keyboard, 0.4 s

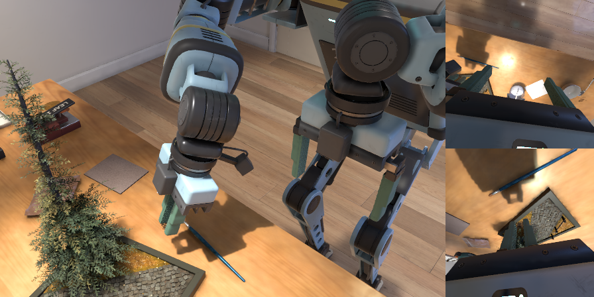R -90 500 455, -33 94 -8, 45 9 -89, 16. L 150 375 402, 0 100 0, 73 0 -69, 110. Camera 577, 0 61 79, 100 1 0

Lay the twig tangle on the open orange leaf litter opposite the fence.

R> a12 f14 s26 q4 j4 x1
